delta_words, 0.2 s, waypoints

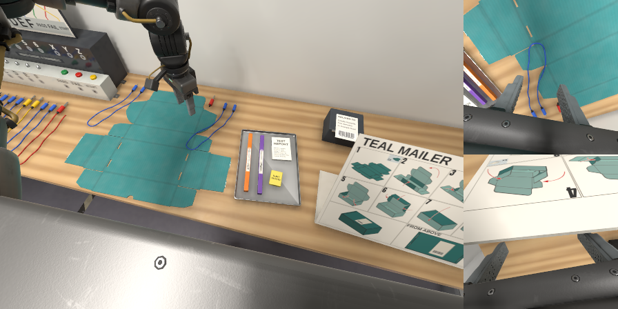R 648 443 229, 0 100 0, -98 0 20, 110. L -144 457 467, 0 100 0, -64 0 77, 55. Base. Camera 640, 0 85 53, 100 0 0

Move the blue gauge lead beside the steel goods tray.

R right 0 L left 4 down 21 near 16 cw 18 close 12
